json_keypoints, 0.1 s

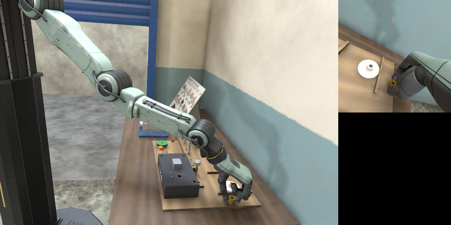R 841 -101 838, 3 1 -100, 100 7 3, 10, tips 20 34 149, 21 75 151, 8 53 89, -14 49 80. Base. Camera 748 -782 1343, -20 92 -32, 97 23 7
{"arm": {"points": [837.0, -101.9, 957.6, 825.8, -102.3, 837.2, 856.1, -100.0, 838.2], "thumb": [19.7, 34.1, 148.8], "index": [21.2, 74.6, 150.8], "middle": [8.1, 52.6, 89.3], "ring": [-13.5, 48.6, 79.7]}, "base": [0.0, 0.0, 0.000]}

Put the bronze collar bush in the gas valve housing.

{"arm": {"points": [837.1, -101.9, 957.6, 827.2, -102.2, 837.2, 854.8, -100.1, 838.1], "thumb": [18.7, 34.1, 148.8], "index": [21.2, 71.6, 149.8], "middle": [8.1, 52.6, 89.4], "ring": [-13.5, 48.6, 79.1]}}
